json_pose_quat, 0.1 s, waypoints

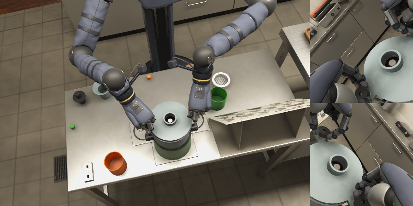R 597 -264 268, 1 2 -100, 91 41 2, 0, tips 15 70 111, 23 47 122, 3 60 126, -10 43 56, -22 42 51. L 618 -89 267, 0 0 -100, -88 47 0, 20, tips 18 -29 124, 24 -61 124, 7 -67 125, -10 -43 56, -22 -42 50. Base. Camera 1023 -286 1178, -47 7 -88, 32 94 -9
{"right": {"position": [0.597, -0.264, 0.268], "rotation": [0.000, -0.545, -0.839, -0.011], "gripper": 0.000, "thumb": [0.015, 0.070, 0.111], "index": [0.023, 0.047, 0.122], "middle": [0.003, 0.060, 0.126], "ring": [-0.010, 0.043, 0.056], "little": [-0.022, 0.042, 0.051]}, "left": {"position": [0.618, -0.089, 0.267], "rotation": [0.001, -0.514, 0.858, -0.001], "gripper": 0.020, "thumb": [0.018, -0.029, 0.124], "index": [0.024, -0.061, 0.124], "middle": [0.007, -0.067, 0.125], "ring": [-0.010, -0.043, 0.056], "little": [-0.022, -0.042, 0.050]}, "base": [0.000, 0.000, 0.000]}

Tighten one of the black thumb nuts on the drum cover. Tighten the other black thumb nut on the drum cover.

{"right": {"position": [0.593, -0.270, 0.268], "rotation": [0.001, -0.549, -0.836, 0.000], "thumb": [0.015, 0.044, 0.121], "index": [0.025, 0.057, 0.123], "middle": [0.005, 0.057, 0.122], "ring": [-0.010, 0.042, 0.059], "little": [-0.021, 0.041, 0.054]}, "left": {"position": [0.617, -0.090, 0.269], "rotation": [0.003, -0.517, 0.856, 0.001], "gripper": 0.006, "thumb": [0.017, -0.031, 0.124], "index": [0.023, -0.062, 0.124], "middle": [0.006, -0.066, 0.125], "little": [-0.021, -0.040, 0.052]}}
